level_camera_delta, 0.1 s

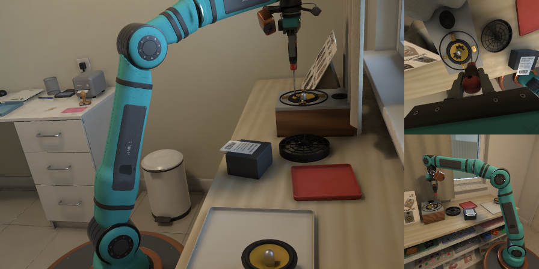R 276 331 1401, 0 100 -1, -31 -1 -95, 31. Camera 641, -5 39 92, 99 13 0

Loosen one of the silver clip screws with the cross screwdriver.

R490499524500565500490
